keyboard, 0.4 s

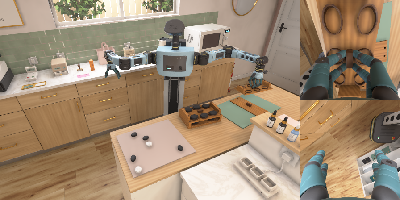R -391 734 1591, 0 100 0, 99 0 -15, 112, tips 19 -66 131, 19 66 131, -19 66 131, -19 -66 131. L 853 753 1340, 0 100 0, 29 0 -96, 9, tips 19 12 130, 19 -14 131, -19 -14 130, -19 12 130. Base. Camera 916, -2 54 84, 100 4 0

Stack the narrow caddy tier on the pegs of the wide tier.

R> a1 L> a1 r1 x9 B 24 -38 -0.1
